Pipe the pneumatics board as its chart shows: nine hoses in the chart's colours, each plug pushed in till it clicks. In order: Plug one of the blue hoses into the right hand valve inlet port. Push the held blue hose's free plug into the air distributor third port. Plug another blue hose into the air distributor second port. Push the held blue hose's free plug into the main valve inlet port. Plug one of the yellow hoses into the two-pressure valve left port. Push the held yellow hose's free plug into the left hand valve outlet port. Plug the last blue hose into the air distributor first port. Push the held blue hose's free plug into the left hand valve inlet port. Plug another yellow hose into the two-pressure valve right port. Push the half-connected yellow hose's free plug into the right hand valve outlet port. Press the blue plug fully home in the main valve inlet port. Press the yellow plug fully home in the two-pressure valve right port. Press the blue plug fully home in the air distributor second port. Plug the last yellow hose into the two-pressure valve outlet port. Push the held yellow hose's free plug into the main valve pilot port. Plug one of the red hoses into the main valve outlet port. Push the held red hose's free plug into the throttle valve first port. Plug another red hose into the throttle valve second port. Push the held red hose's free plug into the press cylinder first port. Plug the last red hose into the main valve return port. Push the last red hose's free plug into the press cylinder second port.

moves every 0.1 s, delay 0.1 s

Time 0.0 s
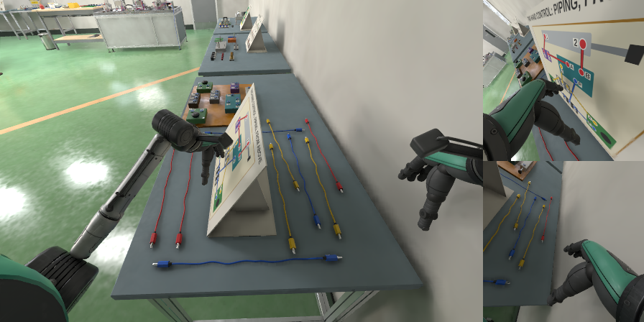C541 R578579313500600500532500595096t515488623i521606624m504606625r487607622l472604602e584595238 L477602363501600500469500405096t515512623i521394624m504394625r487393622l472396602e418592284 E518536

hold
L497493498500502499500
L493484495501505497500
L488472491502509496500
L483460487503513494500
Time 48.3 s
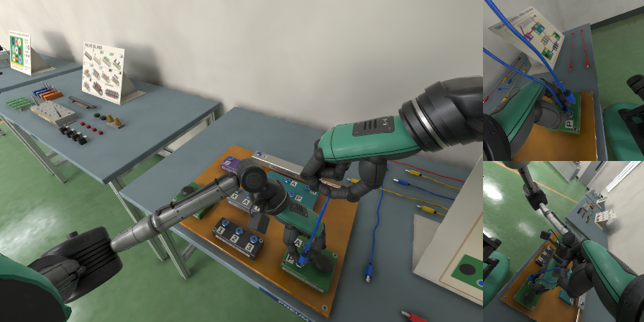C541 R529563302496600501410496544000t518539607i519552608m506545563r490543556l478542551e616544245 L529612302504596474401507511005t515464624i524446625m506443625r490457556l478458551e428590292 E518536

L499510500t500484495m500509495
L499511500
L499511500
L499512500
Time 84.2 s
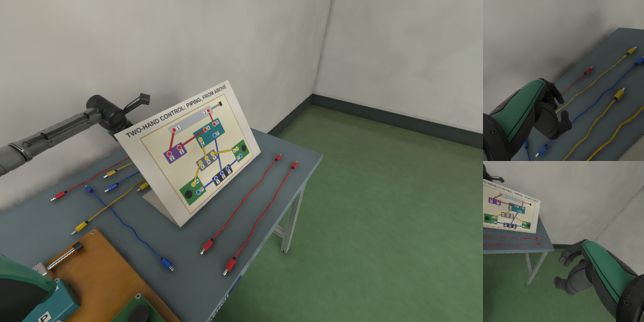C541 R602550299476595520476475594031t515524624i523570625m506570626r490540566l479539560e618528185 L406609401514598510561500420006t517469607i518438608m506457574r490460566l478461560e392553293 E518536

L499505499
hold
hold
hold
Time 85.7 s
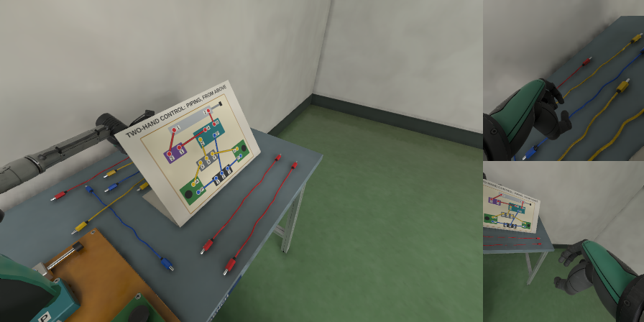C541 R602550299476595520476475594031t515524624i523570625m506570626r490540566l479539560e618528185 L405623401515598510561499421006t517469607i518438608m506457574r490460566l478461560e394558294 E518536

L499524500
L500515500
L500509500
L500505499
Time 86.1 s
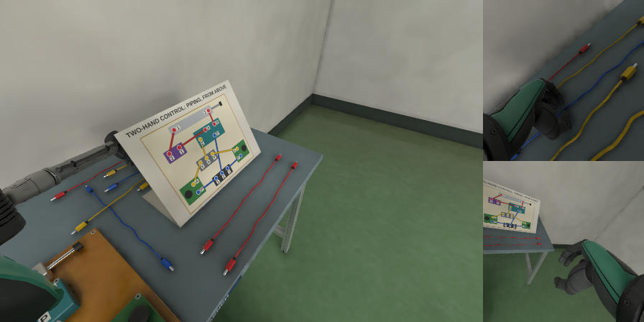C541 R602550299476595520476475594031t515524624i523570625m506570626r490540566l479539560e618528185 L405635401515598511561499421006t517468606i518438608m506457574r490460566l478461560e398562295 E518536

L500505499500500500500
hold
hold
L500504499t500496500i500505500
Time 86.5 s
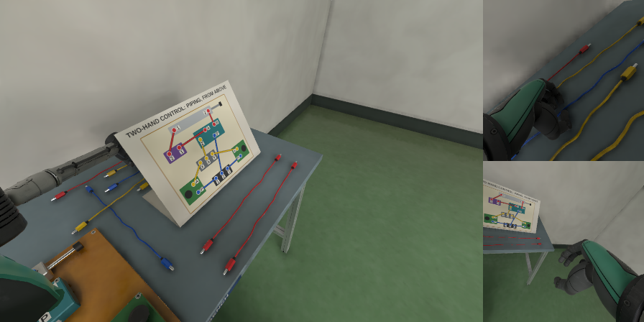C541 R602550299476595520476475594031t515524624i523570625m506570626r490540566l479539560e618528186 L405635402515598512561500421006t517468606i518438608m506457574r490460566l478461560e398563296 E518536

L500502500
hold
L500502500t500498501i501504501
Li500504501
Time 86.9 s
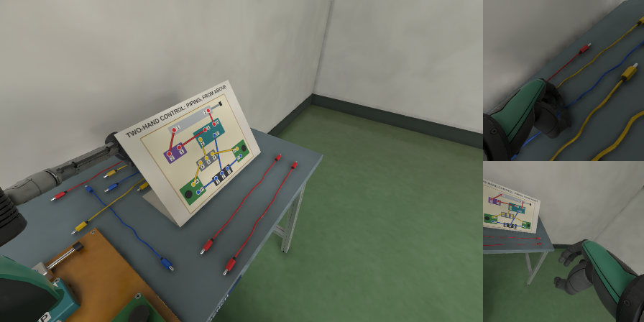C541 R602550299476595520476475594031t515524624i523570625m506570626r490540566l479539560e618528185 L405635401515598511561500421000t518465606i518442607m506457574r490460566l478461560e398563295 E518536

Lt500498501i500504501
Lt500498500i500505500
Lt500497500i501505499
Li501505499
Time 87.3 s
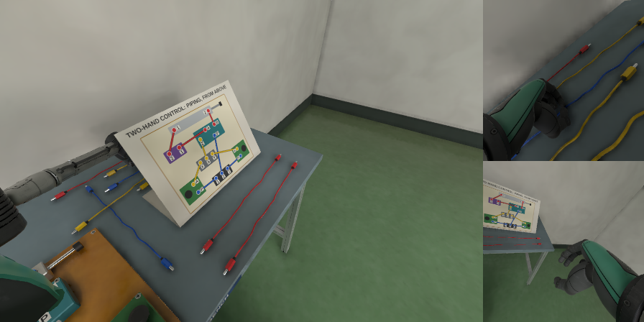C541 R602550299476595520476475594031t515524624i523570625m506570626r490540566l479539560e618528186 L405635401515598511561500421000t518462606i519448608m506457574r490460566l478461560e398563295 E518536

Lt500496500i501505499
Lt500501500i500501499
Lt500497499i500504498m500500499r500500499l501500499
Lt500494497i501506496m500500497r500500497l501500497
Lt501493497i502507496
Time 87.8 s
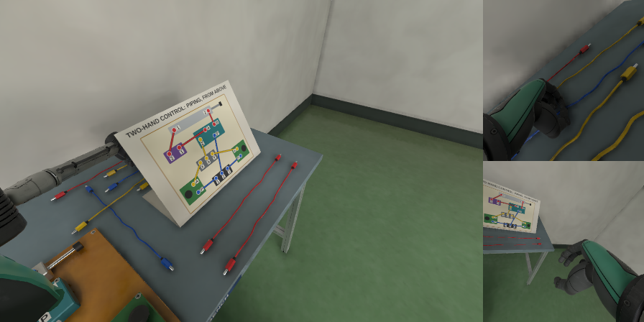C541 R602550299476595520476475594031t515524624i523570625m506570626r490540566l479539560e618528186 L405635401515598511561500421000t518462606i519449608m506457574r490460566l478461560e398563295 E518536

Lm500500497r500500497
Lm500500497r500500497l501499497
Li497506496m500500497
Lm500500497r500500497
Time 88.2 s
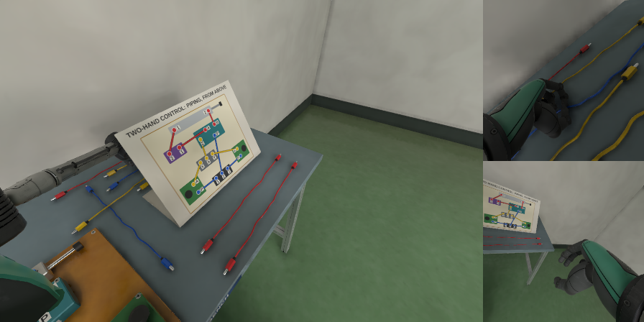C541 R602550299476595520476475594031t515524624i523570625m506570626r490540566l479539560e618528186 L405635401515598511562500421000t520462606i524450608m506457570r490460562l479461556e398563295 E518536

Lm500500497r500500497l500500498
L499502499m500500497l500500498
L499500499m500500497r500499497l500500498
L499497499m500500497l500499498
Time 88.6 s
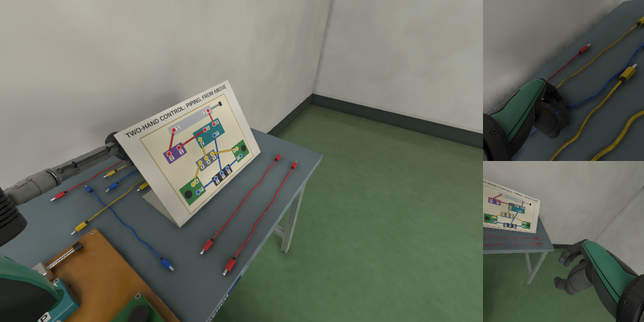C541 R602550299476595520476475594031t515524624i523570625m506570626r490540566l479539560e618528185 L405635401515598511561500421000t518462606i519449608m506456567r490460559l479460553e398563295 E518536

L499492499m500499498
L500485500t500495497i501506496m500499498r499499499
L500479499t501497498i501504497m500499499r499498499l500499500
L500471498500502500500i501503498m500500501r499498500l500500501e489485495
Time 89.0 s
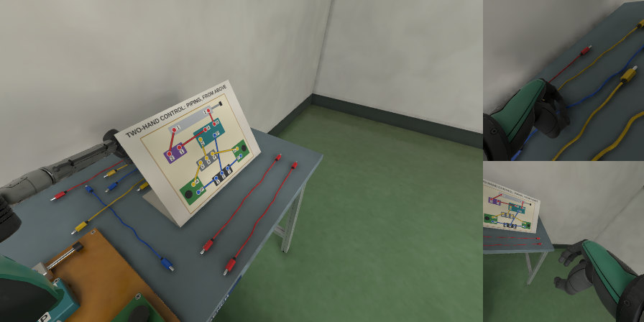C541 R602550299476595520476475594031t515524624i523570625m506570626r490540566l479539560e618528185 L405631401515598511562500421000t517462606i519449608m506456564r490459557l479459551e396561295 E518536

L498462495501504500500m500500502r500499502e483479491
L497455491501507499500m500500503r500500502l501501502
L496450489501508499500t500496498i500504497
L496448488502509499500t500495498i500505497m500501500l501500500
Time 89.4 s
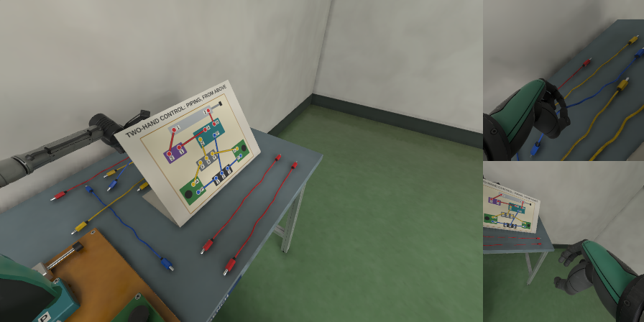C541 R602550299476595520476475594031t515524624i523570625m506570626r490540566l479539560e618528185 L404616399516598511557500418000t518462606i520449608m506456565r490458558l478459553e389553291 E518536

L496449485502510499500i501506497m500500498r500500498l500499499
L494451481501511499500t501494497r500499498
L491454474502512499500t501493497i502507496m500499498r500499498l500499498
L490457469502513499500
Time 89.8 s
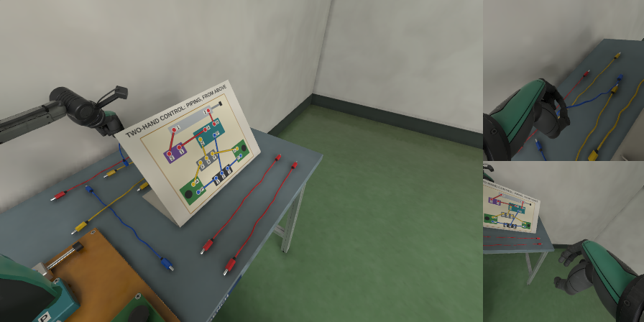C541 R602550299476595520476475594031t515524624i523570625m506570626r490540566l479539560e618528185 L402594392518598512545503411000t517462606i519449608m507456564r490458557l478459552e381541282 E518536

L489458466502513499500i500507495
L489459465502513499500
L489459465502513499500i496505496e495469460
L488459465502513499500e497478461
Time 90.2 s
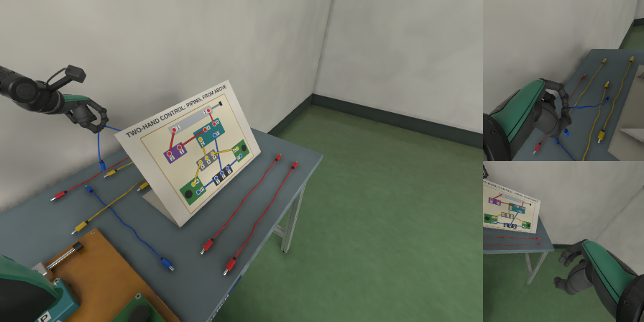C541 R602550299476595520476475594031t515524624i523570625m506570626r490540566l479539560e618528185 L397576378521597512527506404000t520462607i524450608m507455563r490457556l478458551e375523265 E518536

L488459465502513499500
L489459466502513499500t500493496i500507495
L493460468502514498500
L503462476502514498500
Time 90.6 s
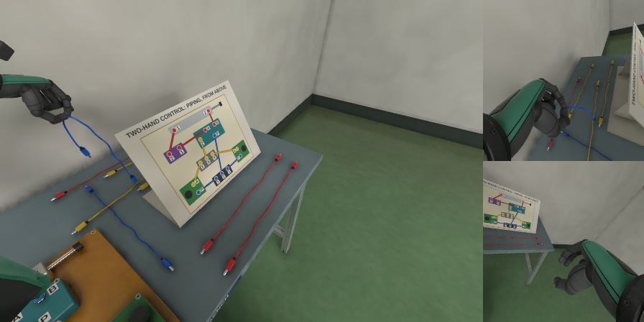C541 R602550299476595520476475594031t515524624i523570625m506570626r490540566l479539560e618528185 L392559363523597512509510401000t518462607i520449609m507455563r490457556l478458551e375516249 E518536

L520466489502515499500
L535469500502516499500
L543471506503517499500
L546471507503517499500t500494497i500506496
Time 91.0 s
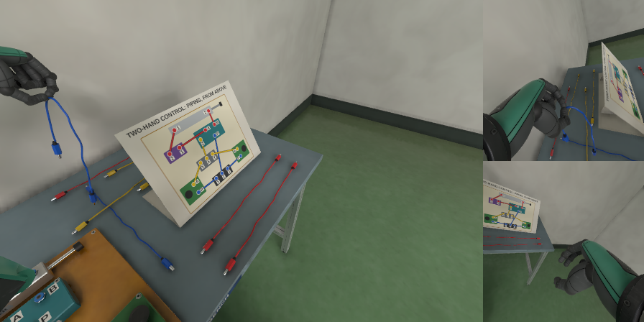C541 R602550299476595520476475594031t515524624i523570625m506570626r490540566l479539560e618528186 L400544357527596510487513402000t518462607i520449609m507455563r490457556l478458551e374518247 E518536

L546471506503516498500t500496498i500504497
L545471506503516498500t501495497i501505496l500500501
L545471506503516499500t501496498i501504497m500500501r500501501l500501501
L541474506503514499500m500501502r500501502l501501502
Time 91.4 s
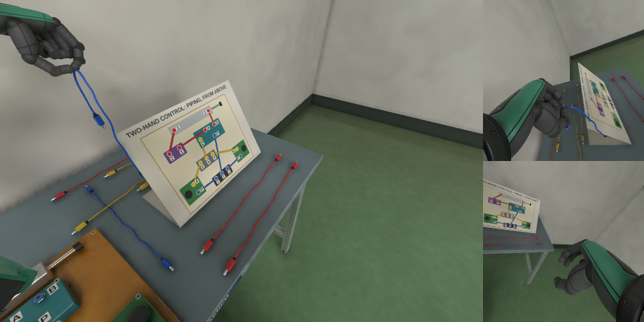C541 R602550299476595520476475594031t515524624i523570625m506570626r490540566l479539560e618528185 L420531359531595507464518409000t517462607i519449609m507455563r490457556l478458551e374523260 E518536

L532480505502511499500m500501503l501501502
L520487504501507499500r500500502
L509494501501504499500
Lm500500501
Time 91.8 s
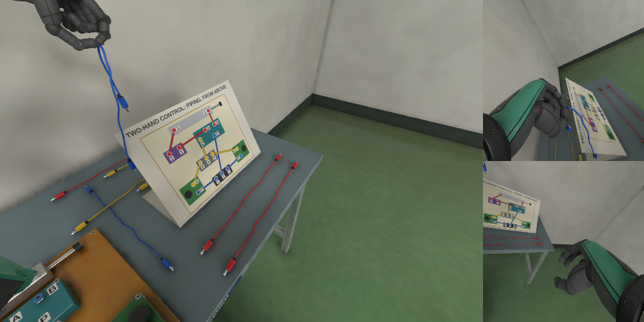C541 R602550299476595520476475594031t515524624i523570625m506570626r490540566l479539560e618528185 L434522361532595504449521417000t517462607i519449609m507456566r490458559l479459553e379531277 E518536

hold
hold
hold
hold
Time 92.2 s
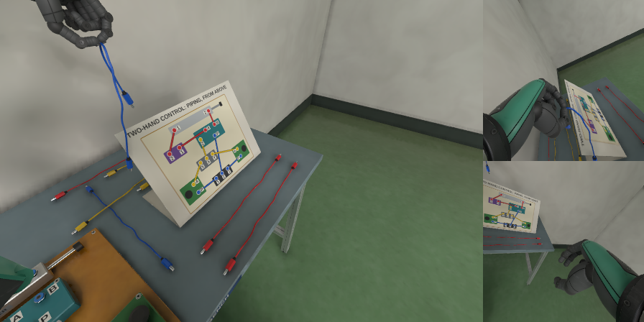C541 R602550299476595520476475594031t515524624i523570625m506570626r490540566l479539560e618528186 L435522361533594505448522418000t517462607i519449609m507456567r490458559l479459553e379532278 E518536

hold
hold
hold
hold
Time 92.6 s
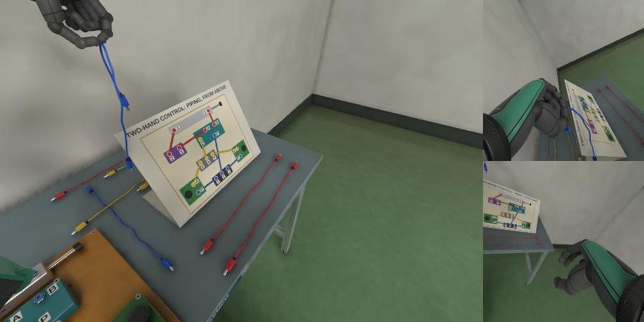C541 R602550299476595520476475594031t515524624i523570625m506570626r490540566l479539560e618528185 L435522361533594505448522417000t517462607i519449609m507456567r490458559l479459553e379532277 E518536

hold
hold
hold
hold
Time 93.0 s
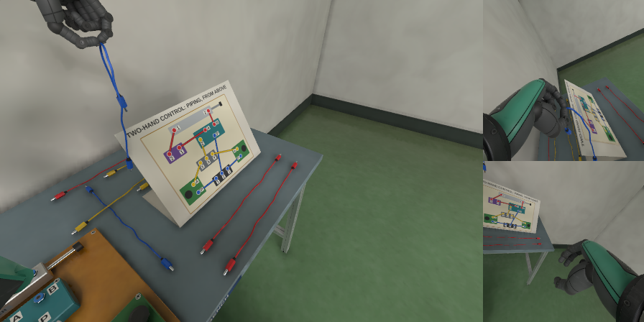C541 R602550299476595520476475594031t515524624i523570625m506570626r490540566l479539560e618528185 L435522361533594505448522417000t517462607i519449609m507456567r490458559l479459553e379532277 E518536

hold
hold
hold
B500500503
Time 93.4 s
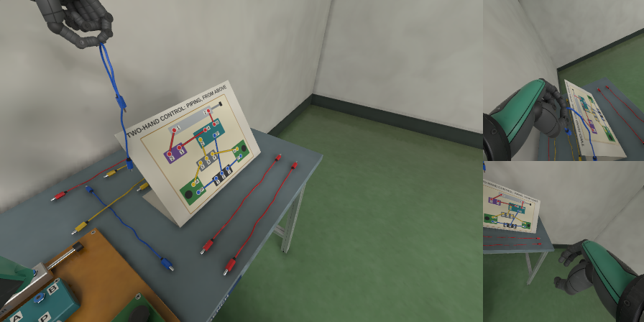C541 R602550299476595520476475594031t515524624i523570625m506570626r490540566l479539560e618528185 L435522361533594505448522417000t517462607i519449609m507456567r490458559l479459553e379532277 E518536

B498500514
B496500529
B495499542
B494499554
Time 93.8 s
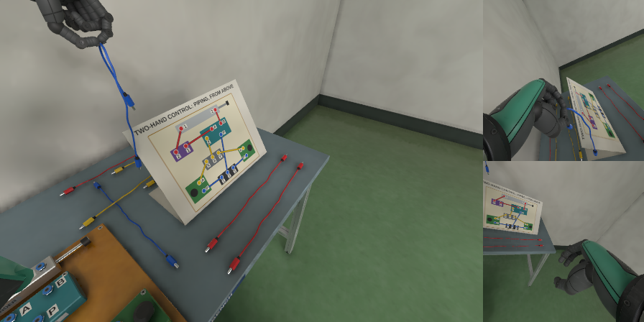C541 R602550299476595520476475594031t515524624i523570625m506570626r490540566l479539560e618528185 L435522361533594504448522417000t517462607i519449609m507456567r490458559l479459553e378532277 E518536

B493499563
B492499569
B492499571
B492499570
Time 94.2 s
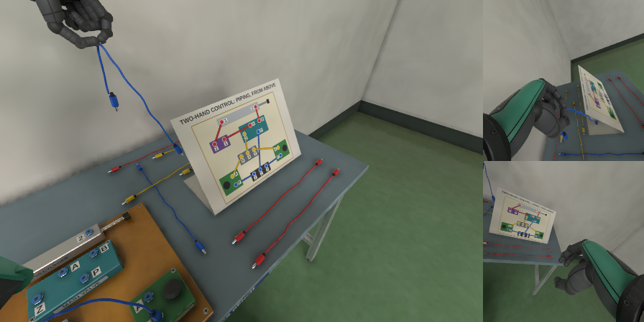C541 R602550299476595520476475594031t515524624i523570625m506570626r490540566l479539560e618528185 L435522361533594504448522417000t517462607i519449609m507456567r490458559l479459553e379532277 E518536

B493499565
B493499557
B495499546
B496500532
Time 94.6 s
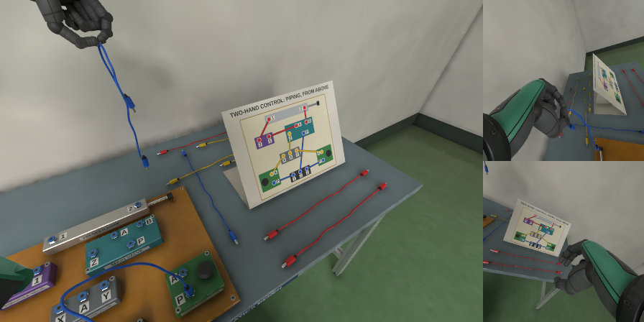C541 R602550299476595520476475594031t515524624i523570625m506570626r490540566l479539560e619528185 L435522361533594505448522417000t517462607i519449609m507456567r490458559l479459553e379532277 E518536

B498500516
B500500509
B501502516
B501504530
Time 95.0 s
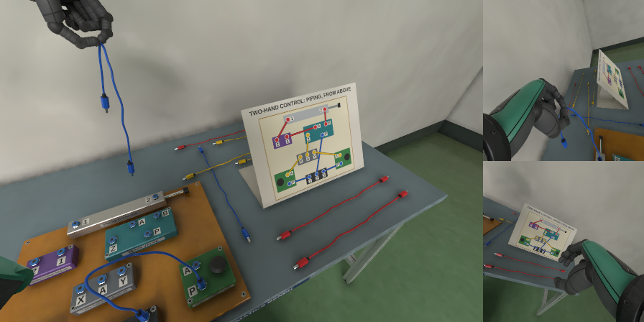C541 R602550299476595520476475594031t515524624i523570625m506570626r490540566l479539560e619528186 L435522361533594505448522417000t517462607i519449609m507456567r490458559l479459553e379532278 E518536

B501506543
B502508555
B502509564
B502509569
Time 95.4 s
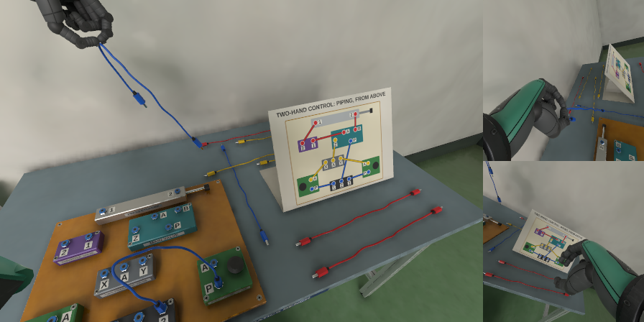C541 R602550299476595520476475594031t515524624i523570625m506570626r490540566l479539560e618528186 L435522361533594505448522417000t517462607i519449609m507456567r490458559l479459553e379532278 E518536

B502510570
B502510569
B502509564
B501507555
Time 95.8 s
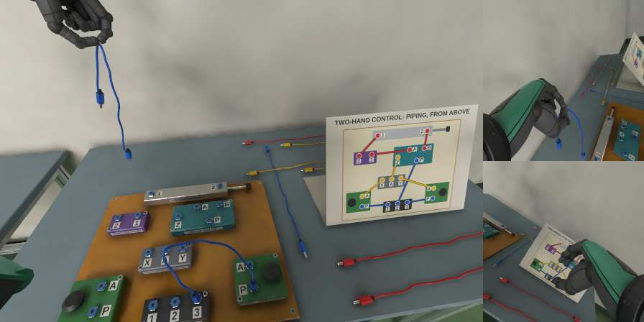C541 R602550299476595520476475594031t515524624i523570625m506570626r490540566l479539560e618528185 L435522361533594505448522417000t517462607i519449609m507456567r490458559l479459553e379532277 E518536

B501505543
B501504529
B501502514
hold
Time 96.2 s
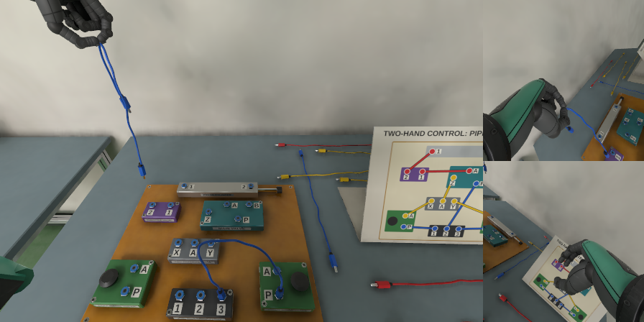C541 R602550299476595520476475594031t515524624i523570625m506570626r490540566l479539560e619528186 L435522361533594505448522417000t517462607i519449609m507456567r490458559l479459553e379532277 E518536

hold
hold
hold
hold
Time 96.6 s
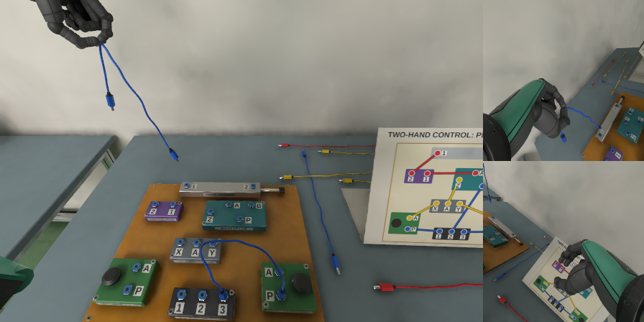C541 R602550299476595520476475594031t515524624i523570625m506570626r490540566l479539560e618528185 L435522361533594505448522417000t517462607i519449609m507456567r490458559l479459553e379532277 E518536

hold
hold
hold
hold
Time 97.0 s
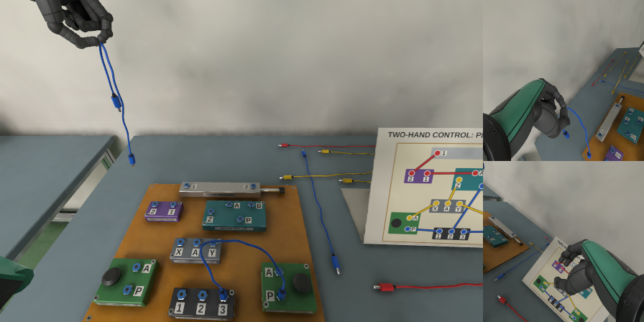C541 R602550299476595520476475594031t515524624i523570625m506570626r490540566l479539560e618528185 L435522361533594505448522417000t517462607i519449609m507456567r490458559l479459553e379532277 E518536

E507506
E528525
E553548
E568562
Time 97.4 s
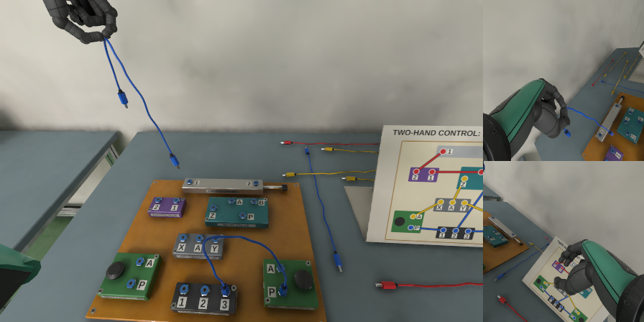C543 R605549296477595520479475594031t515524624i523570625m506570626r490540566l479539560e617527182 L439521364533594503445522419000t517462607i519449609m507456567r490458559l479459553e380531282 E520538

E560554
hold
hold
hold
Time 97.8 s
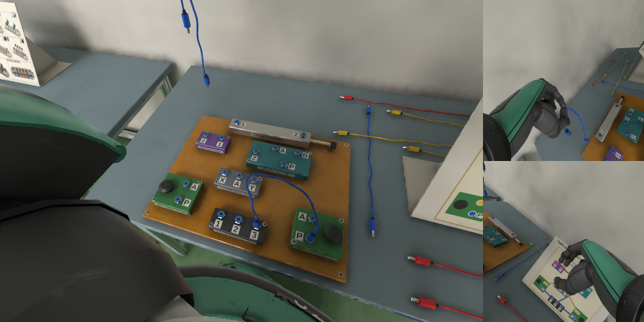C555 R618546271483595525503475597031t515524624i523570625m506570626r490540566l479539560e601524157 L474518377533594495427522435000t517462607i519449609m507456567r490458559l479459553e397527313 E534551

hold
hold
hold
hold
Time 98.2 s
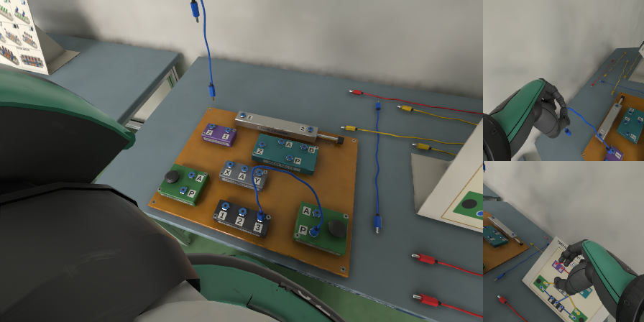C556 R618545269483595526505475597031t515524624i523570625m506570626r490540566l479539560e600524155 L477517378533594494426522437000t517462607i519449609m507456567r490458559l479459553e399527315 E535552

hold
hold
hold
hold
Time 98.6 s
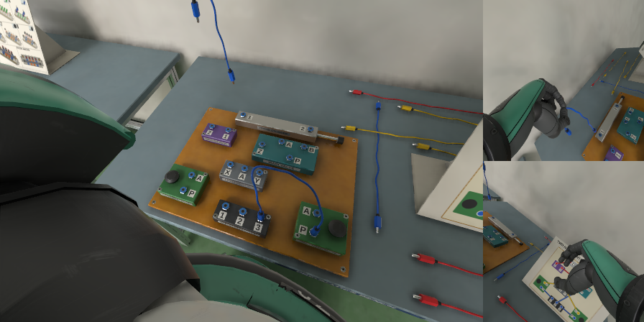C556 R618545269483595526505475597031t515524624i523570625m506570626r490540566l479539560e599524155 L477517378533594494426522437000t517462607i519449609m507456567r490458559l479459553e399527315 E535552

hold
R492503505499499500500 L502500495501503500500
R482507511498498501500 L504500490501507499500
R470512517498496501500 L506499485502512498500
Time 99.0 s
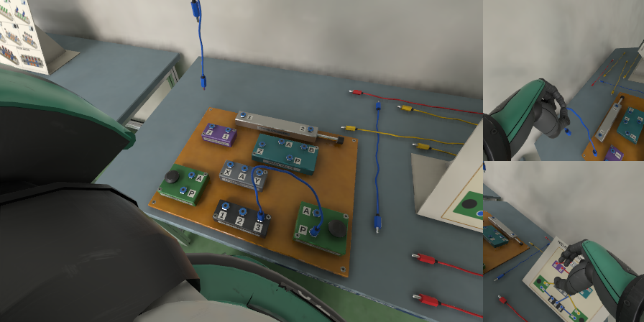C556 R617546269483595525504475597031t515524624i523570625m506570626r490540566l479539560e600524156 L478517377533594494425523438000t517462607i519449609m507456567r490458559l479459553e398527314 E535552

R462515523497495501500 L507499480503516498500
R459516525497494501500 L508500478503517499500
R459516525497494501500 L509500478503518498500i501505497
R459516525497494501500 L509500478502518498500i501504497
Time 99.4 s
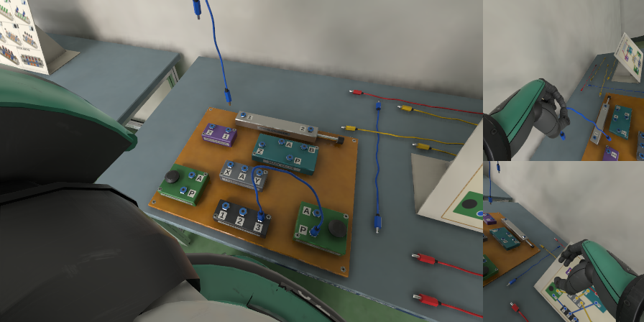C556 R602552278480596520498479598031t515524624i523570625m506570626r490540566l479539560e605527163 L480517369533594491414526457000t517462607i519449609m507456567r490458559l479459553e397526313 E535552

R458517525496495502500 L509500478502517498500
R458517525496495502500 L509500478503517498500
R458516524497494501500e512516539 L509500477503518498500
R458516524497494501500e509514542 L508500477503518498500
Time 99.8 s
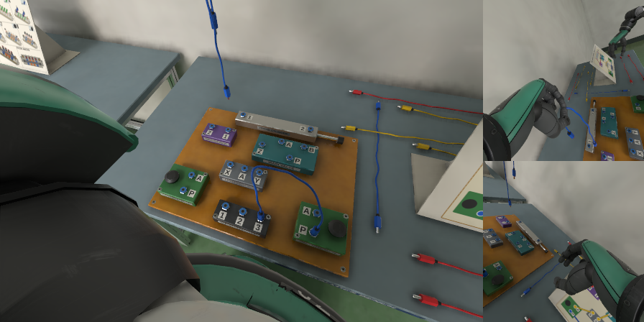C556 R584559289476596513490485598031t515524624i523570625m506570626r490540566l479539560e612535177 L484517359533593487407531482000t518462607i520449609m507456567r490458559l479459553e397527313 E535552

R458516524497495501500 L508499478502517498500
R458517525497495501500 L509499478502517498500
R459518525497494501500 L509500478503517498500
R459516525497494501500 L509500478503517498500
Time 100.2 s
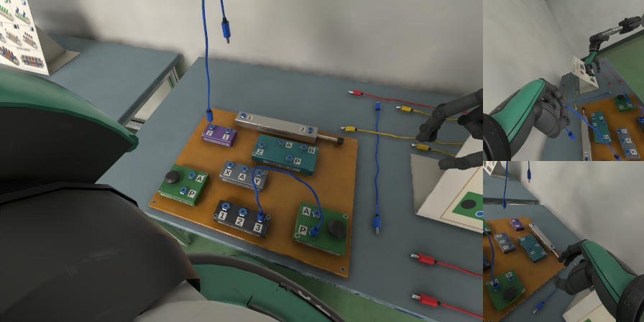C556 R565567300474596506482489598031t515524624i523570625m506570626r490540566l479539560e615542197 L488518349532593482406533508000t518462607i520449609m507456567r490458559l479459553e400529316 E535552

R459516524497495501500e494511546 L509500478503518499500
R458516524497495501500e491509545 L509500478503518499500
R459516525497495501500e487510545 L509500478502517498500
R459516525497495502500e483510543 L509499477502517498500
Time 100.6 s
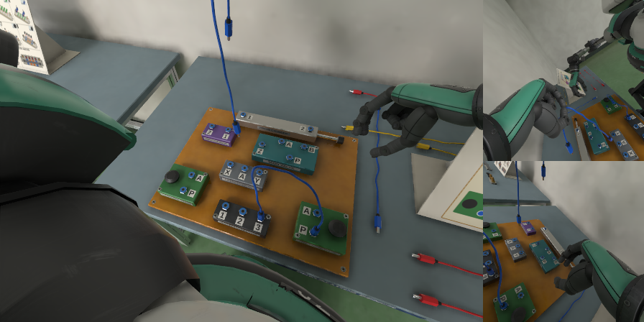C556 R547574310472596498474494596031t515524624i523570625m506570626r490540566l479539560e613548218 L492517339528594479413534535000t518462607i520449609m507456567r490458559l479459553e406532322 E535552

R459516524497495502500 L509500477503517498500
R459516524498495501500 L509500477503517498500
R459517523498495501500 L509500478502517498500
R458517517498495501500 L508504480502516499500
